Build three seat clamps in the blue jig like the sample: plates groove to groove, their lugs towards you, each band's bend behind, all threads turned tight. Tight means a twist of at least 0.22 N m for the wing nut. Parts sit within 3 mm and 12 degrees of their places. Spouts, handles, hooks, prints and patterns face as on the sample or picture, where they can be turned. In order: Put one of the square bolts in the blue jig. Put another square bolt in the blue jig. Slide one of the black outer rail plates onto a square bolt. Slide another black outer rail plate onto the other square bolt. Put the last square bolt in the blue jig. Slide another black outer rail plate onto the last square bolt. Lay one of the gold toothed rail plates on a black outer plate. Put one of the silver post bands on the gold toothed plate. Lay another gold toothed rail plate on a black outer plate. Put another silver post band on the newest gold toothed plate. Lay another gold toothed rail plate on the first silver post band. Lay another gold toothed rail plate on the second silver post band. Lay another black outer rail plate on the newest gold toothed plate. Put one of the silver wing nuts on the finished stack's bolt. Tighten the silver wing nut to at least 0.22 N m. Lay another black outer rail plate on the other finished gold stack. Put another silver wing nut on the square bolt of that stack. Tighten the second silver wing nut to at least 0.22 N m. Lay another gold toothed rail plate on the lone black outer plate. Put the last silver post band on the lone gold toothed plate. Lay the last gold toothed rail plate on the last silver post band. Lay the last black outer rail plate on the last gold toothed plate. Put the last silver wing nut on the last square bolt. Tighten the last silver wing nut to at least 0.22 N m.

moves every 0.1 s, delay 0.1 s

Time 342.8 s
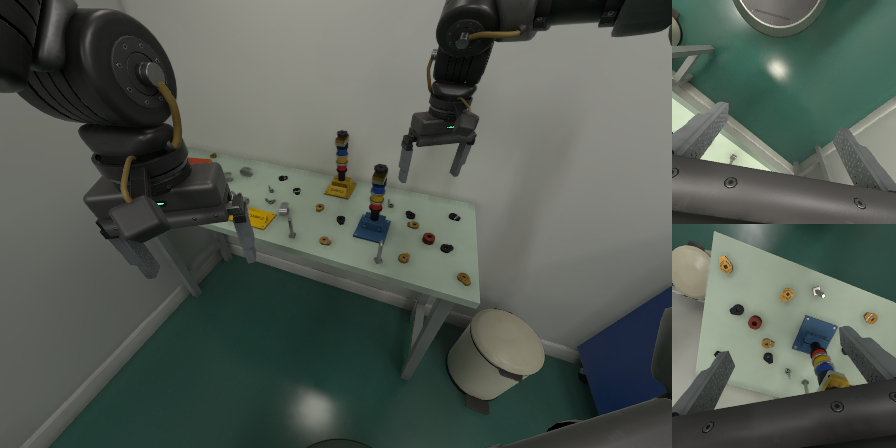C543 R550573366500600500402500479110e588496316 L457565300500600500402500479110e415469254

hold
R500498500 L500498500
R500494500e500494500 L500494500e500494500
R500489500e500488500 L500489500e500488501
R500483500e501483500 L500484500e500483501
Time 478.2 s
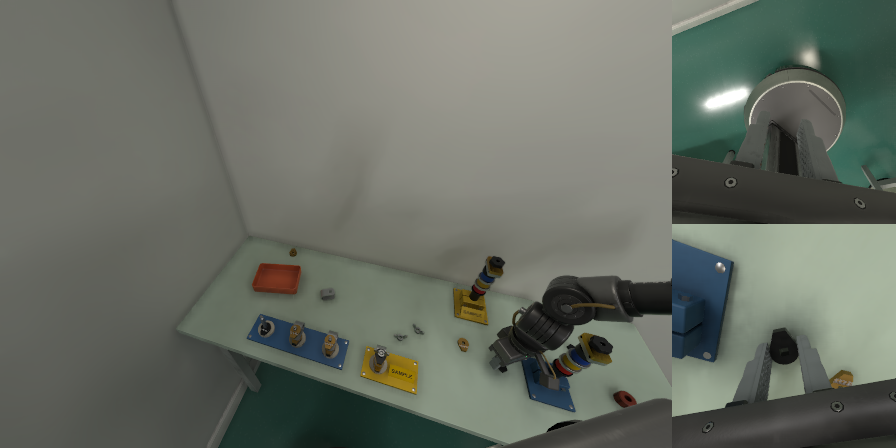C543 R609682311500600500405500469028e646567291 L430685248500600500574500567030e422636172

R457488517500446500500e477500536
R455491518500445500500e472501539
R456493517500445500500e467501540
R455493515500444500500
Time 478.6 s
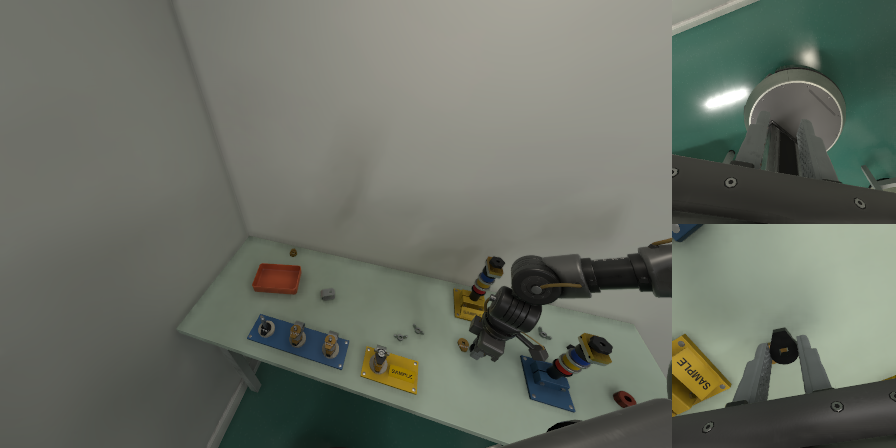C543 R592677318500600500454500411028e637567304 L430686248500600500574500567030e422636171

R454493513500445500500
R453492511500445500500
R453492508500445500500e457497533
R453493506500445500500e455495531
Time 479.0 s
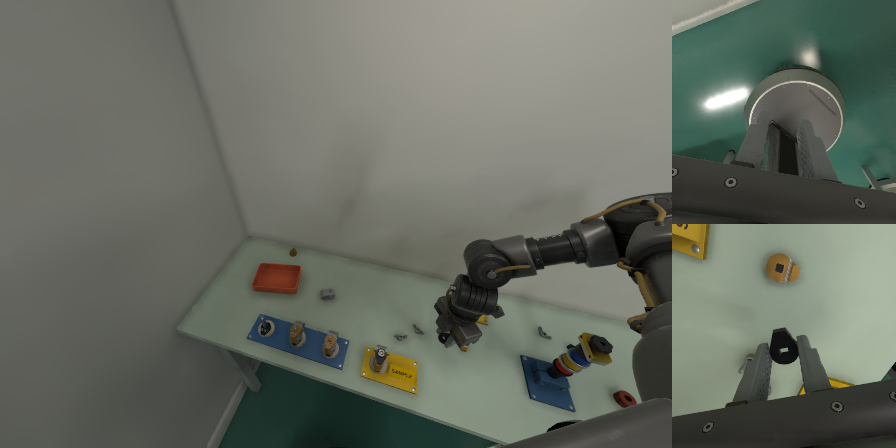C543 R571673324500600500537500407028e621567320 L430685248500600500574500567030e422636172

R452493504500444500500e453496528
R453493502500445500500e453496524
R452492501500445500500e451496521
R452492501500445500500e450492519
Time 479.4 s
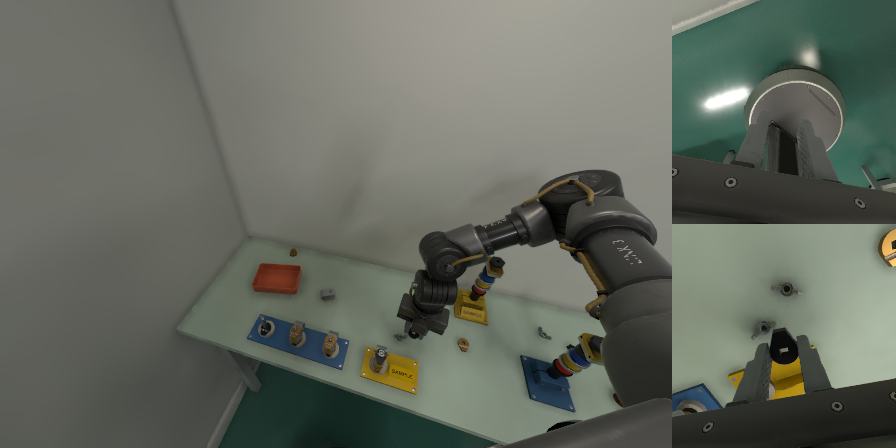C543 R550670326500600500594500466028e600566333 L430686248500600500574500567030e422636172

R453493501500445501500e450493514
R453493501500445501500e451491511
R452492501500444501500
R452492501500444500500
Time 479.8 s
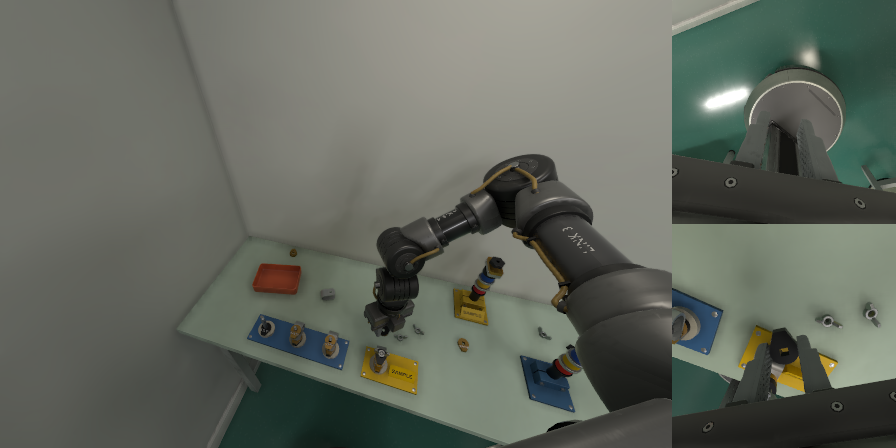C543 R527667326500600500582500557028e572561340 L430686248500600500574500567030e422636172

R452493501500444500500
R452493501500445501500
R453492501500445501500e451485496
R453492501500444500500
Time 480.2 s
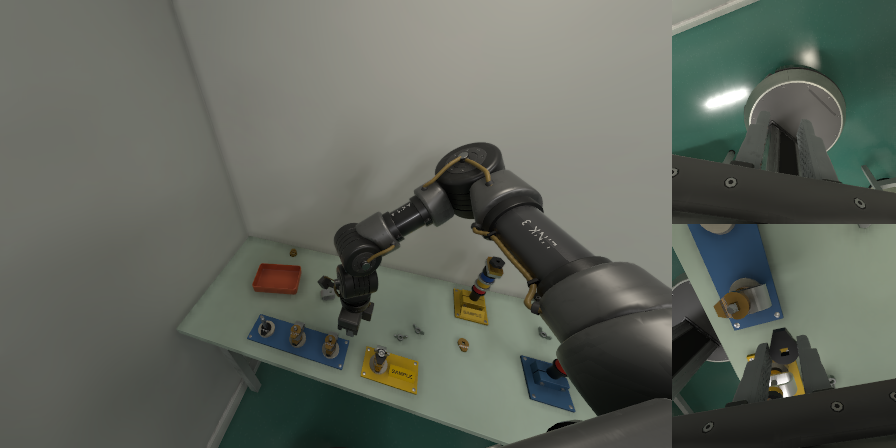C543 R508664327500600499522501598028e556558341 L430686248500600500574500567030e422636172

R452492501501444500500
R452493501500444501500
R454496501500445501500
R456500501500448500500e459500485
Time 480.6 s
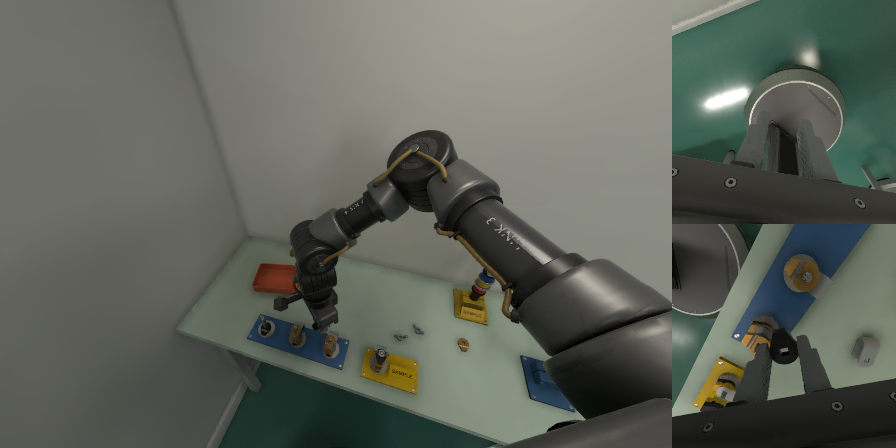C543 R487661327500600499441500581028e534552336 L430686248500600500574500567030e422636172

R468507501500460500500e471510488
R482513501500474501500e486518494 Le500501501
R493510501501487501500e496515499
R499503501501496500500
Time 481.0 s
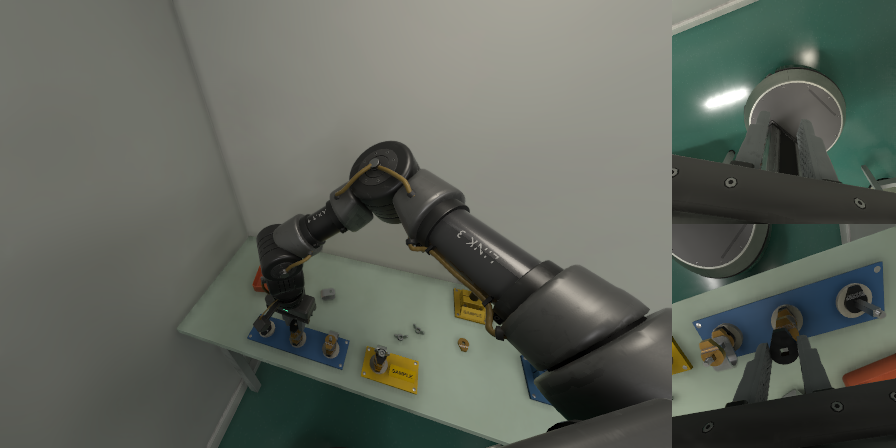C543 R473663328500600499405501532028e521555331 L430686248500600500574500567030e422636172

R501500499500499500500
hold
R500500500
R501501500
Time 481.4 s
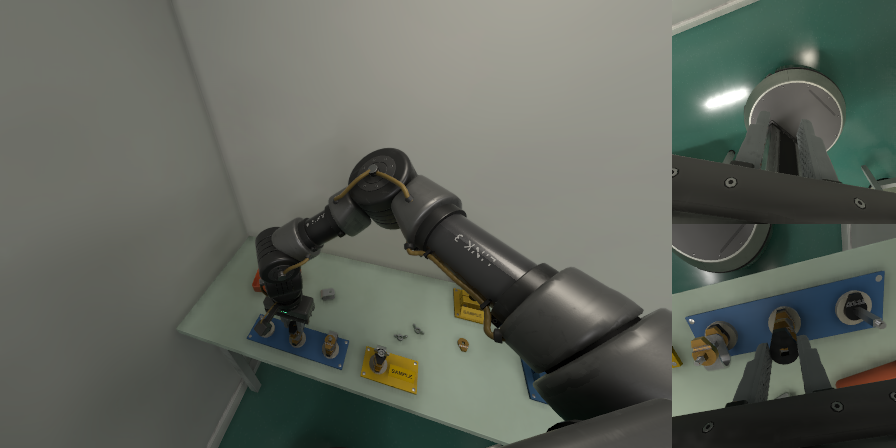C543 R472664327500600500404500528028e521557331 L430686248500600500574500567030e422636172

R501503500
R501505500
R500506500
R500507500
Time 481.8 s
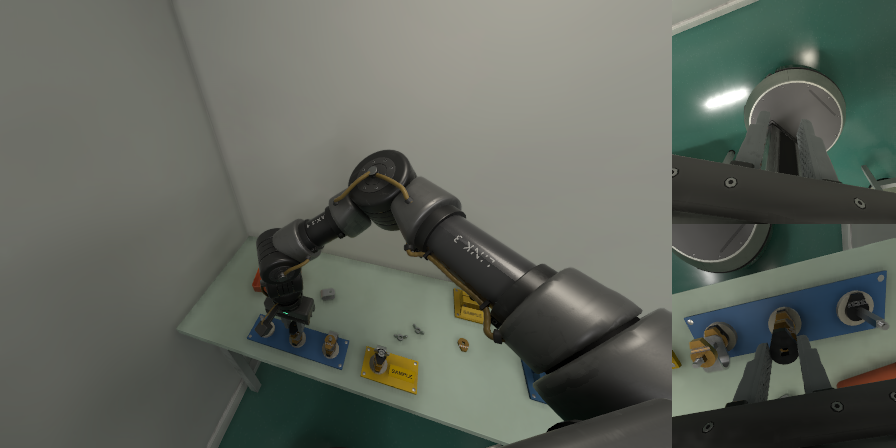C543 R472666327500600500404500528028e521558331 L430686248500600500574500567030e422636172

R500509500
R500508500
R500505500
hold
